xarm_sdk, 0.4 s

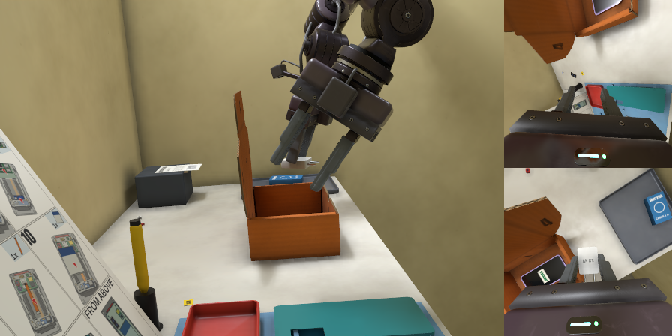R 344 -317 115, 31 -16 -94, -46 -89 0, 37. L 371 49 160, 59 -1 -81, -76 35 -55, 48. Base. Camera 417 639 278, 2 -98 -19, -100 0 -8
right.set_servo_cartesian([344.2, -317.0, 114.6, 180.0, -20.4, -27.2])
right.set_gripper_position(285)
left.set_servo_cartesian([370.6, 48.6, 160.0, -145.8, 11.4, -107.4])
left.set_gripper_position(374)
base.move(0.0, 0.0, 0.0)

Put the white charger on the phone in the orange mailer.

right.set_servo_cartesian([360.2, -231.3, 110.1, 179.9, -20.3, -4.8])
right.set_gripper_position(220)
left.set_servo_cartesian([371.4, 48.6, 159.7, -145.8, 11.4, -107.4])
base.move(0.0, -0.1, 0.0)
